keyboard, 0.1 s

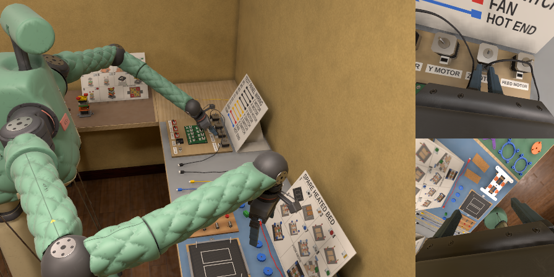R 165 813 757, 0 100 0, -49 0 -87, 110. L 58 1198 1819, 59 80 10, 18 -1 -98, 14. Base. Camera 1246, 1 56 83, 100 -2 0

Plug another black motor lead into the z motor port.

R> s1 L> f2 s2 x14
